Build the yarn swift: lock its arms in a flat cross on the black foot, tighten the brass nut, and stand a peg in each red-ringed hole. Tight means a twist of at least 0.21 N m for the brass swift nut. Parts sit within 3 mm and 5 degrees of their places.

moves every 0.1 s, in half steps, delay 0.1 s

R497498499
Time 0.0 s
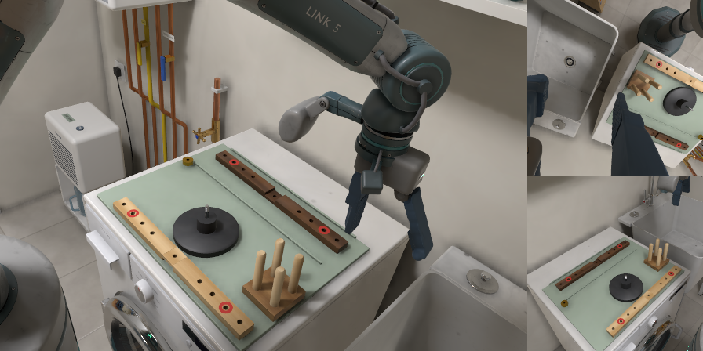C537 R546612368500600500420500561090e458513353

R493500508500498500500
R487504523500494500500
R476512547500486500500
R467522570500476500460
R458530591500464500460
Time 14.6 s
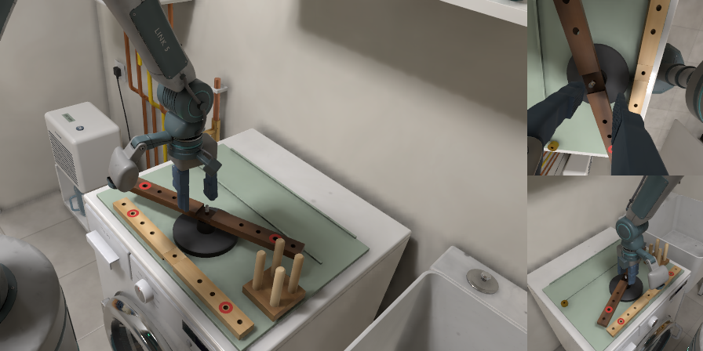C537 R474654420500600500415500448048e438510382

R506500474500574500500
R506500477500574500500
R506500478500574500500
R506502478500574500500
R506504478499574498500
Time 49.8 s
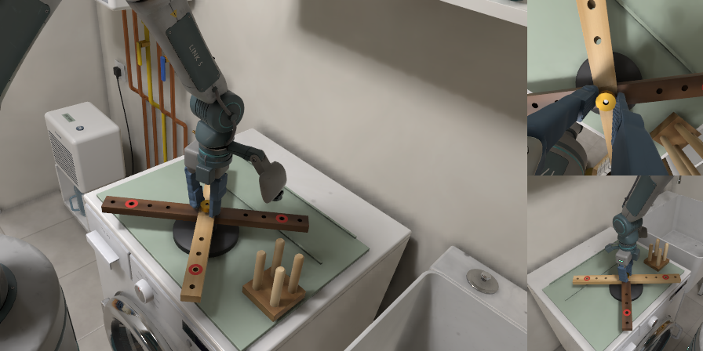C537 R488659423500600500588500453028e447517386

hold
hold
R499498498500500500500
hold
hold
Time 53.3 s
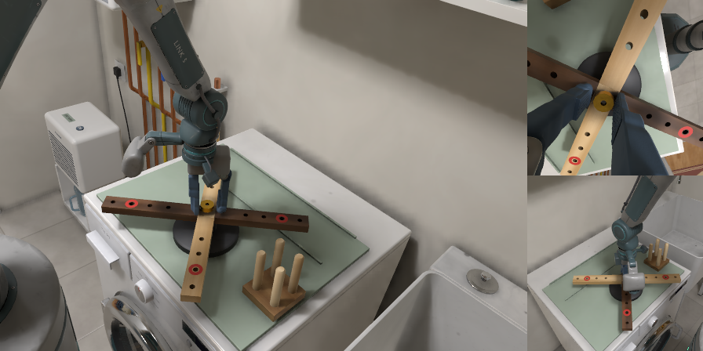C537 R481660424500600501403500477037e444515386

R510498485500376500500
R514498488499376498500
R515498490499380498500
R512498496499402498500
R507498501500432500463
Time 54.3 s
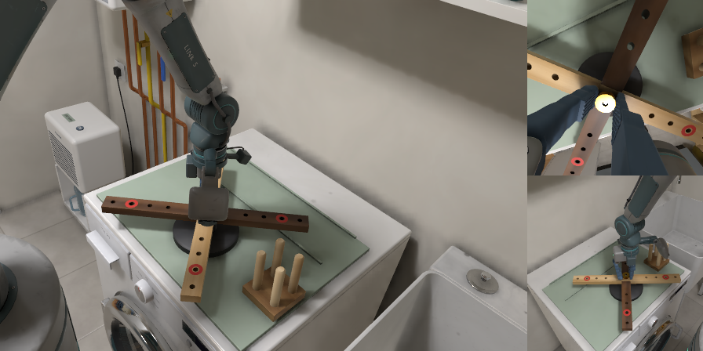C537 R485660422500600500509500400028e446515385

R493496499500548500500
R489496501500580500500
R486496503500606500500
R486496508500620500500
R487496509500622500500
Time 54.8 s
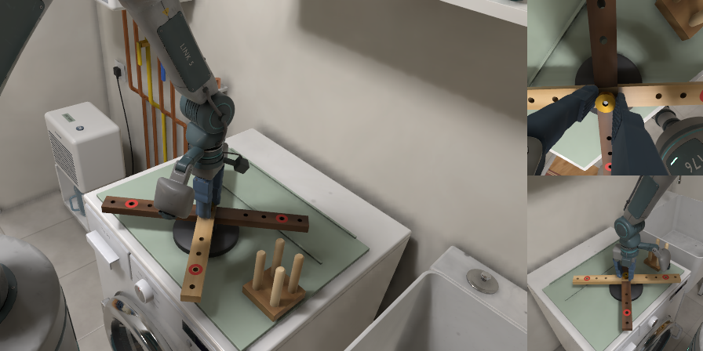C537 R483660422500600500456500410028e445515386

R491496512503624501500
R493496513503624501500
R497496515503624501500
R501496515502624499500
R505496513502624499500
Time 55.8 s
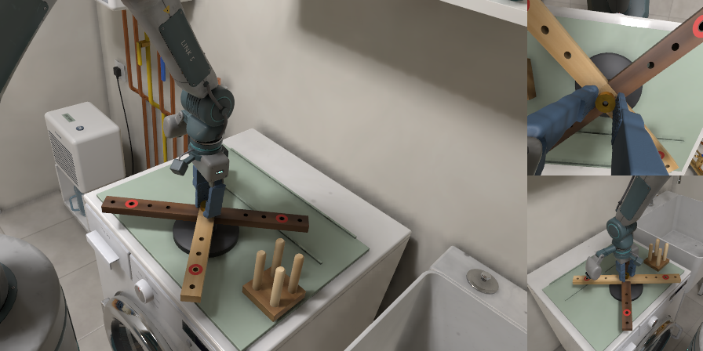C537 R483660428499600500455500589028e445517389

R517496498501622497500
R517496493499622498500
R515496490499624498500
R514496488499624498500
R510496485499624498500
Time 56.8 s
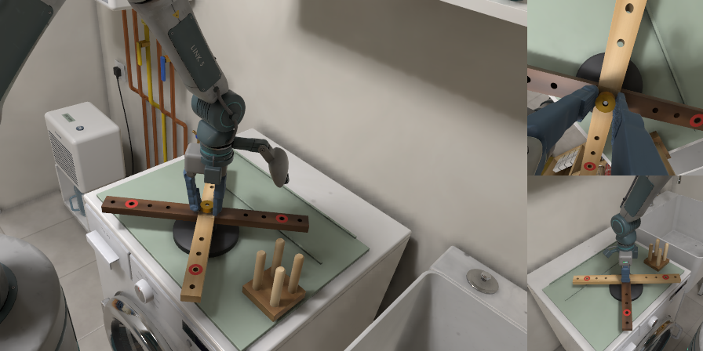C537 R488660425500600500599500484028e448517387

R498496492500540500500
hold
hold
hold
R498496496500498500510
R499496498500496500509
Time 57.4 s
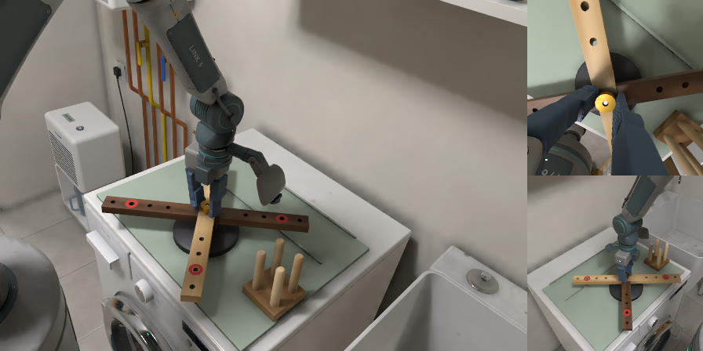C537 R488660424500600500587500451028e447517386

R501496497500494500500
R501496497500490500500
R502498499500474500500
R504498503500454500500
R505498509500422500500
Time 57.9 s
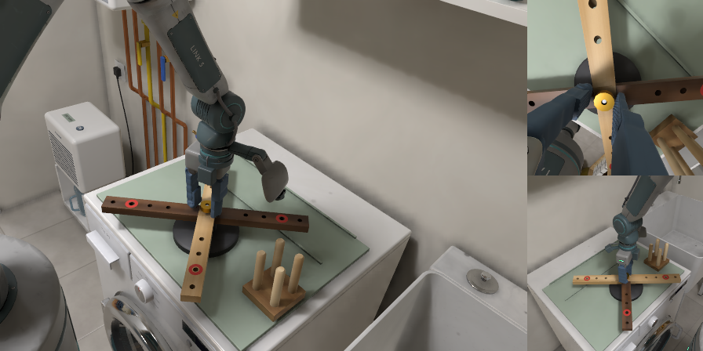C537 R489660423500600500593500464037e448517386

R501498515500394500500
R496498518500380500500
R493498517500376500500
R487498514500376500500
R484498513502376499500
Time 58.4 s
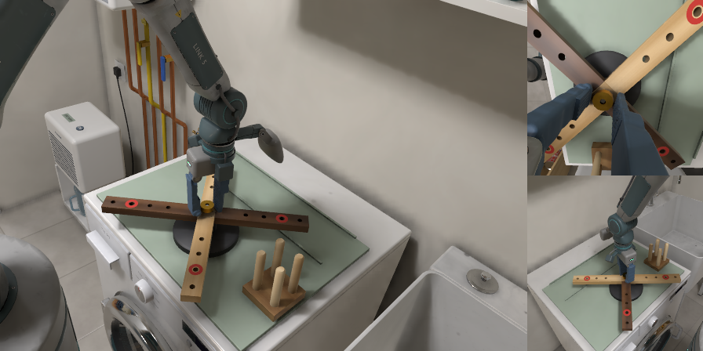C537 R489660427500600499582500557037e448518388

R482496510502376499500
R482496505500376500500
R480498502500376500500
R478498498501378502500
R480498493501378502500
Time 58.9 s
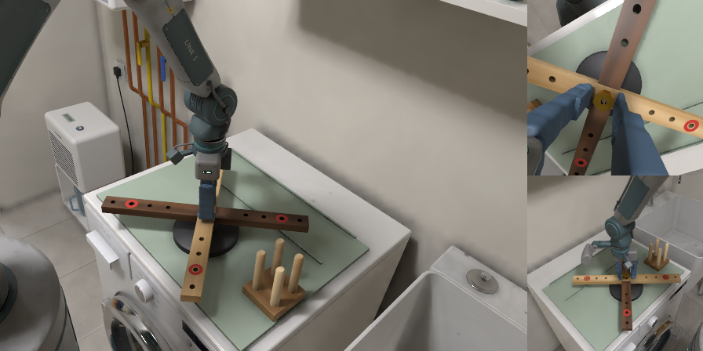C537 R484660429501600500486500599037e445517389

R483498489500376500500
R485498485500376500500
R487498484498376501500
R492498481498376501500
R497498481500376500500
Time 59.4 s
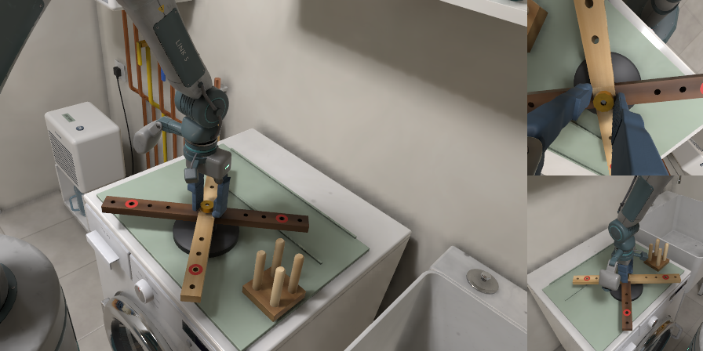C537 R481660426500600500405500532037e444516388

R500496479500378500500
R503498480500378500500
R507498483498376501500
R510498485498376501500
R514498488500376500500
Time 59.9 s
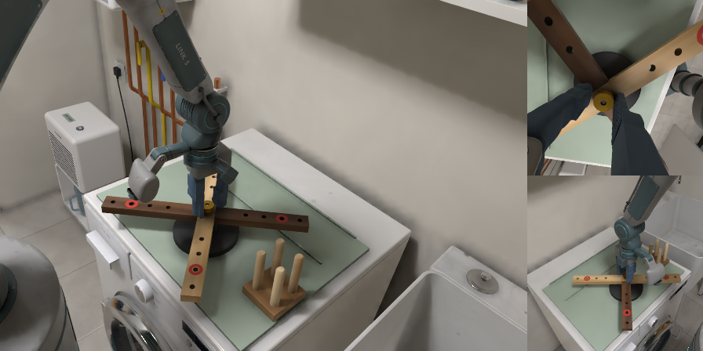C537 R482660422500600500429500429037e444515386

R515498490500380500500
R513498495499404498500
R509498500499432498463
R502498504501462497500
R500496504502484499500
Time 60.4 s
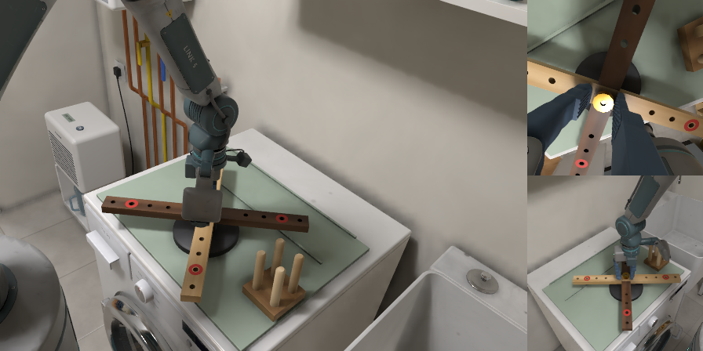C537 R485660421500600500506500400036e446515385

R498496501500500500500
R497496499500510500500
R495496498500526500500
R493496499500548500500
R489496501500580500500
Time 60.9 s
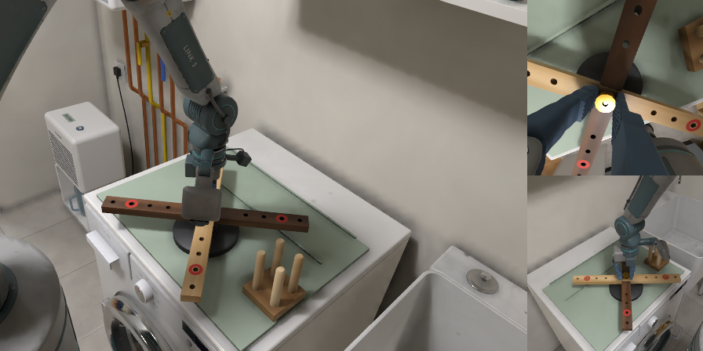C537 R485660421500600500497500400028e446516385

R486496503500606500500
R486496508500620500500
R487496509502624499500
R491496512502624499500
R494496514503624501500
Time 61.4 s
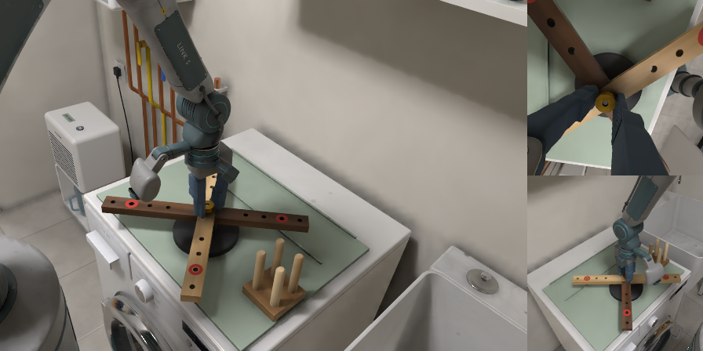C537 R482660423501600499415500447028e445515386

R497496515503624501500
R501496515502624499500
R505496513502624499500
R508496514502622499500
R510496510502622499500
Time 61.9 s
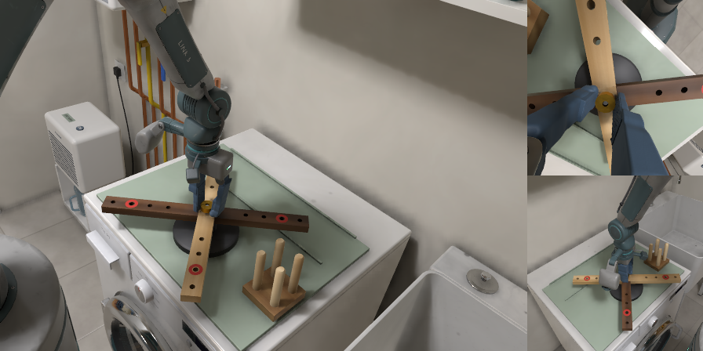C537 R482660427499600499415500552028e444516388

R514496509501624497500
R516496505501624497500
R517496502501624497500
R517496498501624497500
R517496493501624497500
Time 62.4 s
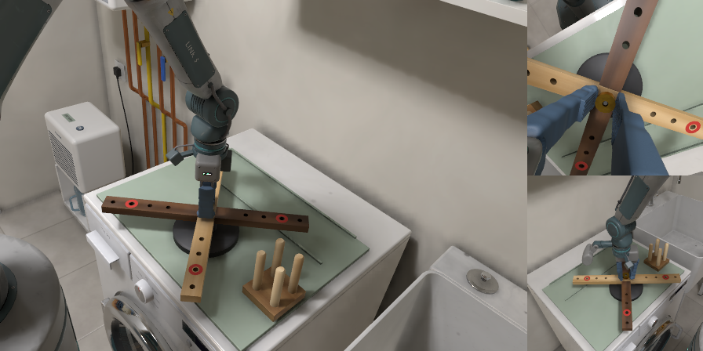C537 R484660429499600500497500600028e446518389

R515496490498624496500
R513496486499624498500
R510496485499624498500
R507496483499622498500
R504496482497622499500
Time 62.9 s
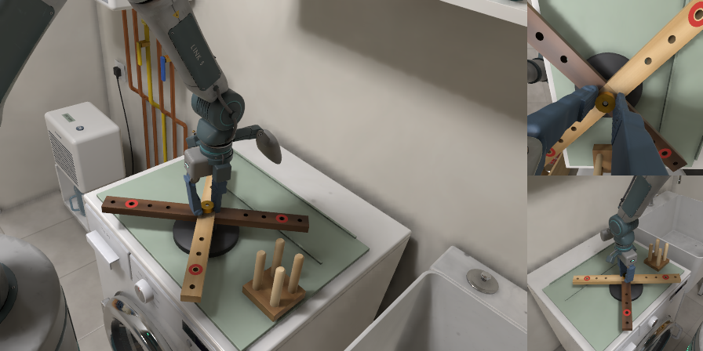C537 R488660427500600501593500537028e448518388

R499496482497620499500
R498496483498600501500
R496496488498572501500
R498496492498538501500
R497496495498514501500
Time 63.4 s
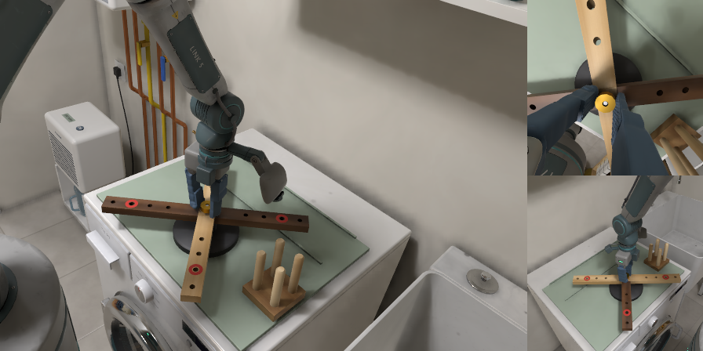C537 R488660424500600500589500454028e448517386

R498496496500502500500
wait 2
R498496496500498500510
R498496496500494500509
R501496497500492500500
R501496497500490500500
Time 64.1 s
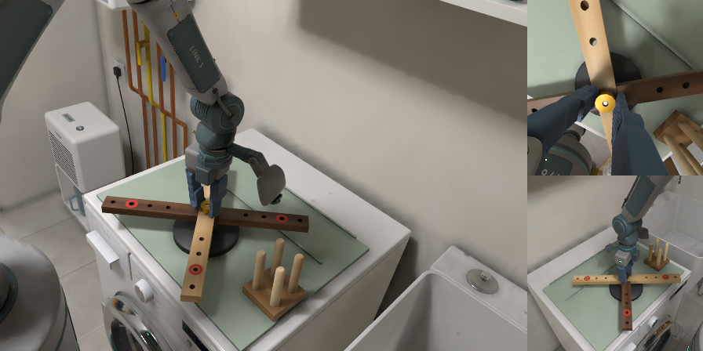C537 R488660424500600500588500452029e448517386

R503498501500476500500
R505498504500456500500
R505498509500422500500
R500498513500394500500
R496498518500380500500
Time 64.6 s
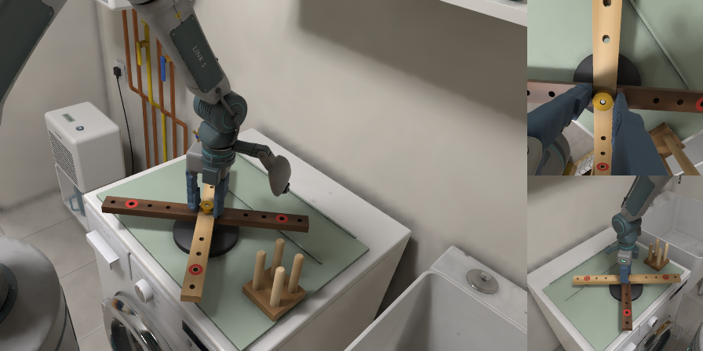C537 R489660424500600500599500484037e448517387

R492496518502376499500
R488498516502376499500
R486498512500376500500
R482498510500376500500
R481496506501376502500
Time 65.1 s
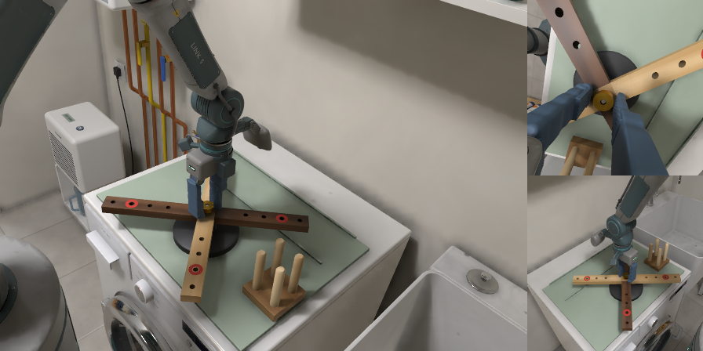C537 R488660429500600500560500580037e447518389

R479496500501376502500
R480498497500376500500
R481498494500376500500
R481498490500378500500
R485498485501378502500
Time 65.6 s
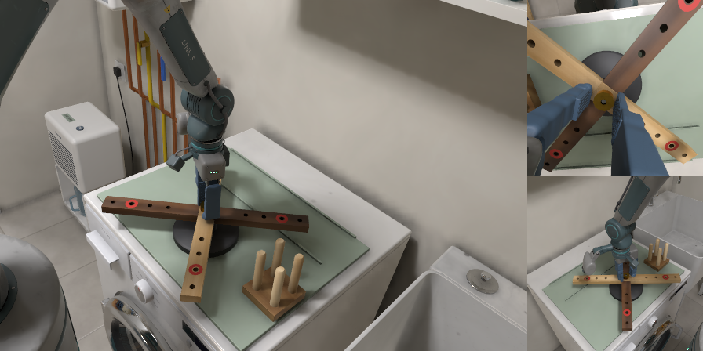C537 R483660429501600500454500589037e445517389

R489498483501376502500
R492498481500376500500
R496498480500376500500
R500498479498376501500
R503498480498376501500
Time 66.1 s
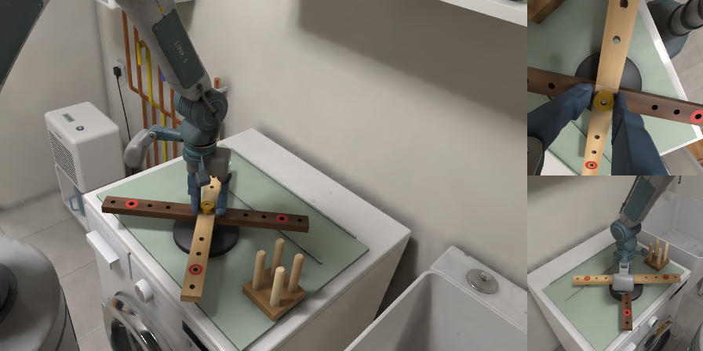C537 R481660425500600501400500499037e444515387

R507498483499376498500
R510498485499382498500
R510498490500404500500
R509498495500432500463
R504498500500462500500
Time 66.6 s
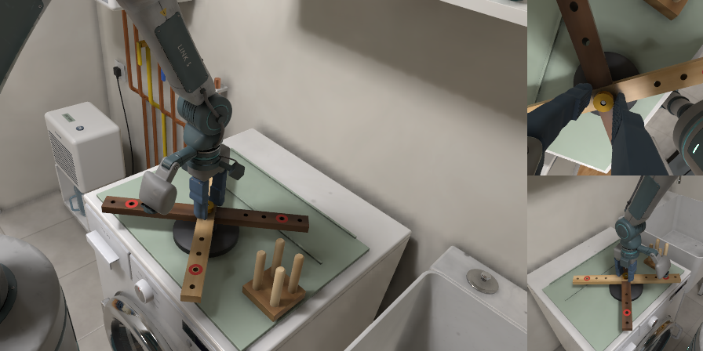C537 R483660421500600500450500414037e445515385

R502498504499484498500
R499498503499498498500
R496496502500508500500
R494496501500526500500
R492496502502548499500
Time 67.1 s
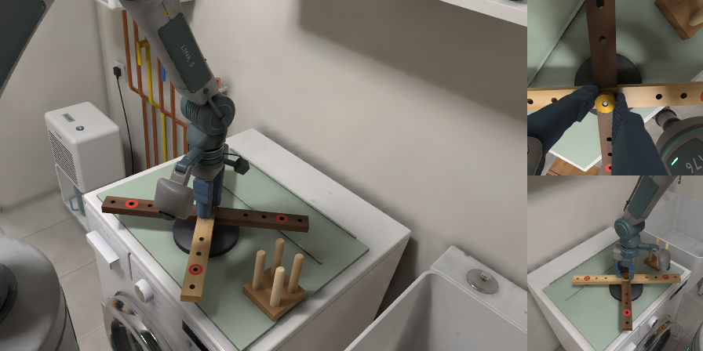C537 R484660422500600500464500407029e446515386

R489498506502580499500
R489498508502608499500
R491498512502620499500
R492498515502622499500
R497498515502624499500
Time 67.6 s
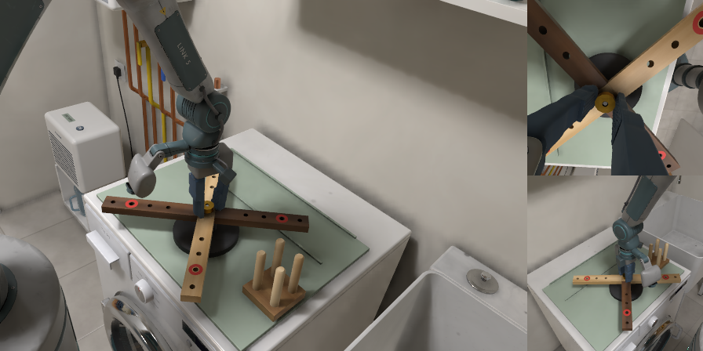C537 R482660423500600499410500456029e445515387

R500496516502624499500
R504496516502624499500
R508498514502624499500
R511498512501624497500
R514498509501624497500
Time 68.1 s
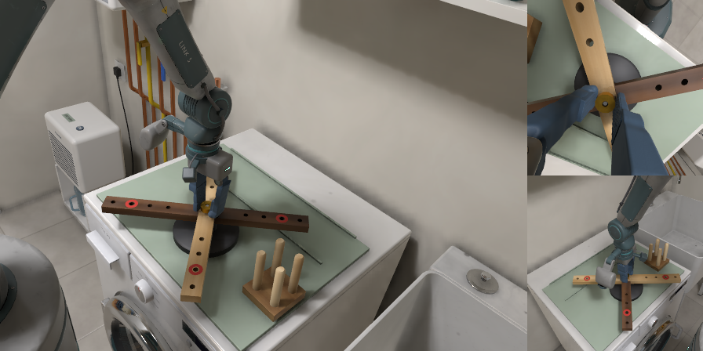C537 R482660427499600499421500561029e445517389

R516498505501624497500
R517498502501624497500
R519498497499624498500
R517498493499624498500
R515498490499622498500
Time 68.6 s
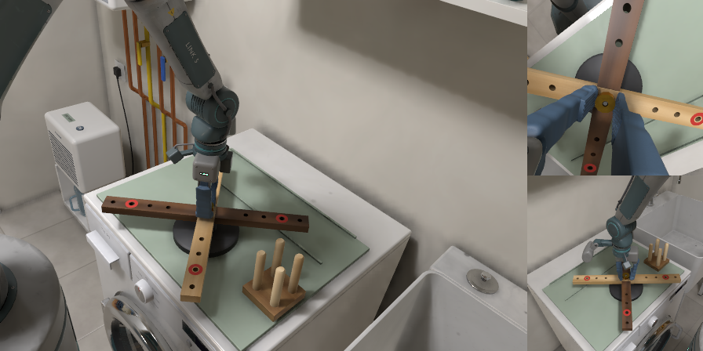C537 R485660429499600500520500598029e446518389

R513498486497622499500
R511498483497624499500
R508498482497624499500
R503498480497624499500
R500498479498620501500
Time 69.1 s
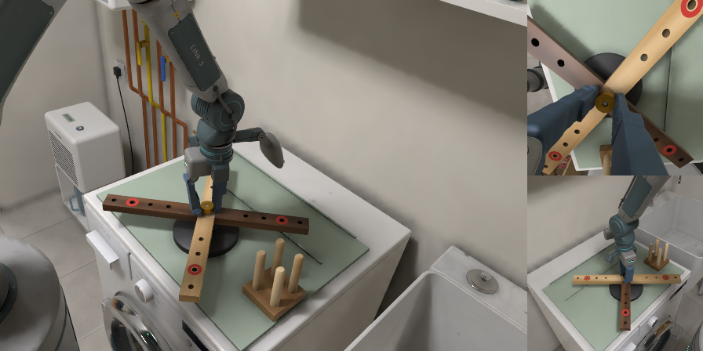C537 R488660426500600501596500527029e448518387

R498498483498600501500
R495498487498572501500
R497498490498540501500
hold
hold
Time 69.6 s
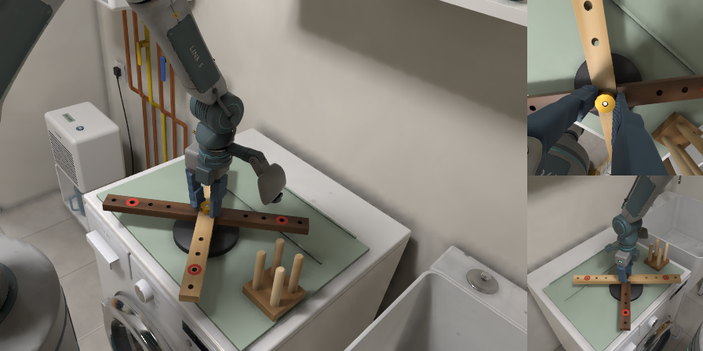C537 R488660424501600500588500452029e448517386

hold
R498498496500496500510
R498498496500494500508
R498498496500492500500
R500498496500490500500
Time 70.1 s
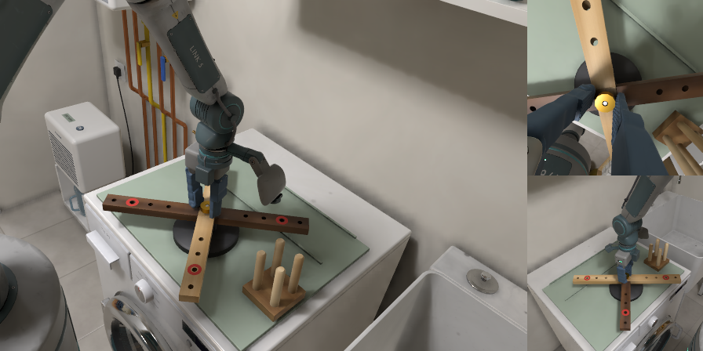C537 R488660423500600500588500453039e448517386

R504498500500476500500
R506498503500458500500
R505498509500426500500
R500498513500398500500
R495498516500384500500
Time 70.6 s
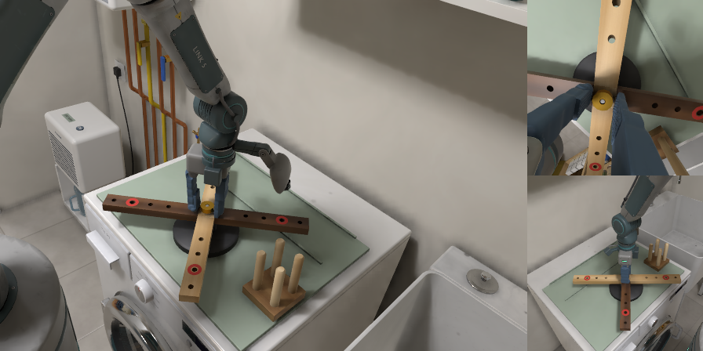C537 R489660424500600500598500482037e448517387

R492498518500382500500
R488498516500382500500
R486498512500382500500
R484498509500382500500
R481498506501382502500
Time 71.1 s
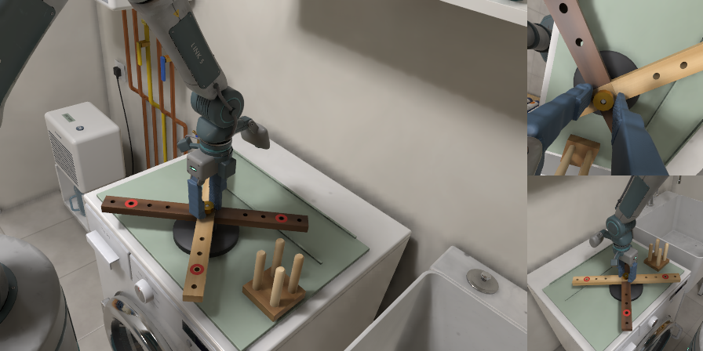C537 R487660429500600499556500583037e447518389

R480498504501382502500
R479498500500382500500
R482498496502382499500
R482498492501382502500
R484498488501382502500
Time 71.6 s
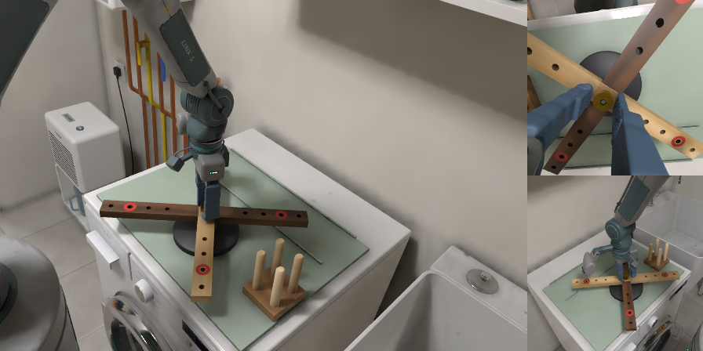C537 R483660429501600500455500589037e445517389

R487498484500382500500
R490498482500382500500
R492498481498382501500
R497498481498384501500
R501498481500382500500
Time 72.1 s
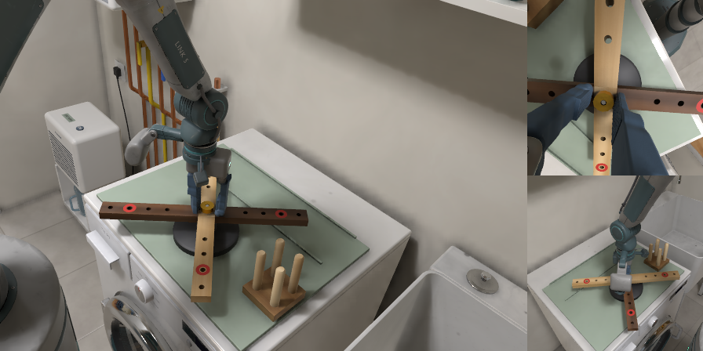C537 R480660425500600500400500505037e444516388

R504498482500382500500
R507498483500386500500
R508498489500408500500
R508498493499434498463
R506498499499464498500
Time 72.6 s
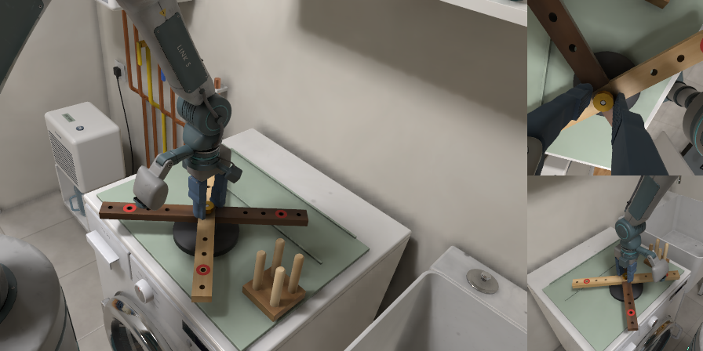C537 R482660422499600501437500422037e445515385

R503498501499484498500
R497498499500500500500
R496498500500510500500
R494498501500526500500
R493498504500542500500
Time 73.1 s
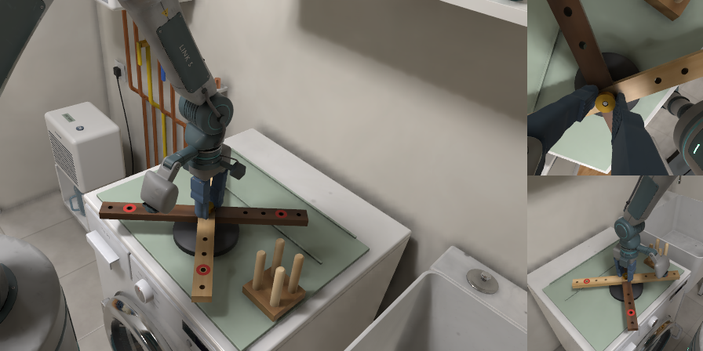C537 R483660422500600500442500418028e445515386

R492498507500572500500
R491498509500598500500
R493498513500610500500
R496498514502612499500
R499498514502612499500
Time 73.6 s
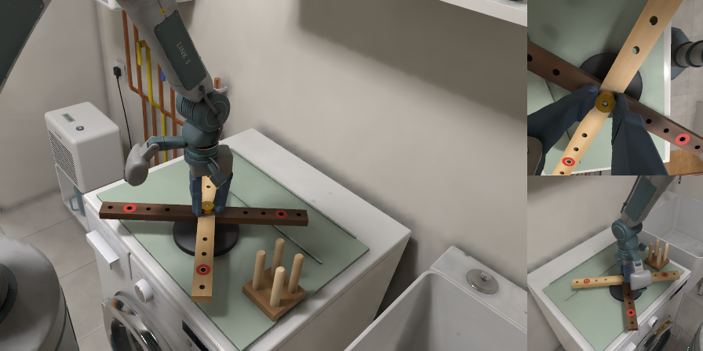C537 R481660424500600499402500480028e444515387

R501498515502614499500
R505498513502614499500
R508498511502612499500
R510500510501612497500
R513500507501614497500
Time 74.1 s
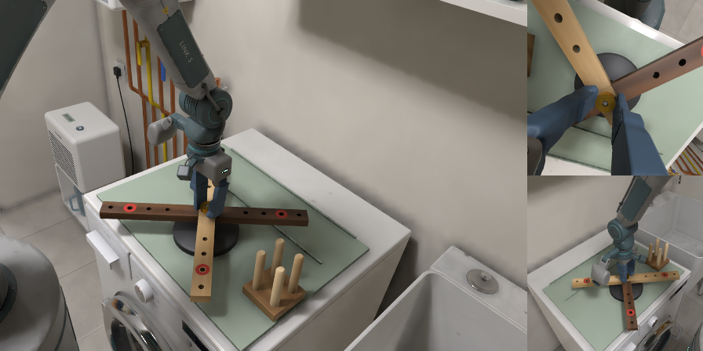C537 R482660427499600500431500573028e445517389

R514500504501614497500
R514500501499612498500
R515500499499612498500
R515500494499612498500
R513500491499614498500
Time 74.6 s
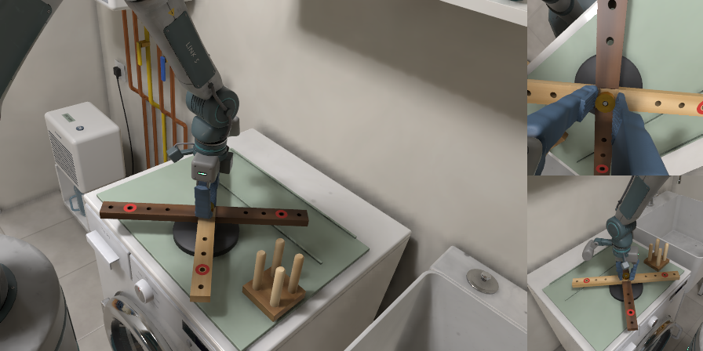C537 R485660429500600500525500597028e446518389

R512500489499614498500
R510500485499612498500
R508500485498608501500
R505500484498592501500
R502500487498570501500
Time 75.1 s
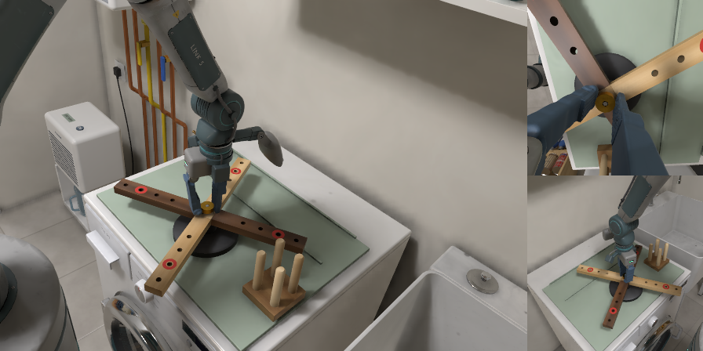C537 R488660427500600501595500532028e448518388

R501500488498546501500
R500500491498530501500
R498500492498518501500
R499500494500512500500
R499500494500506500500
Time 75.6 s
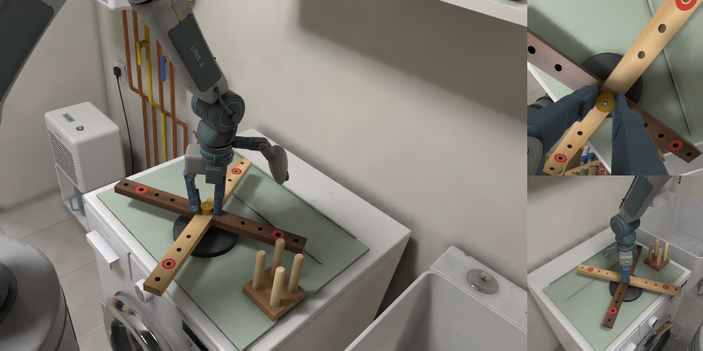C537 R488660425500600500600500499028e448517387

hold
hold
R499500494500510500500
R498500492500520500500
R498500492500524500500
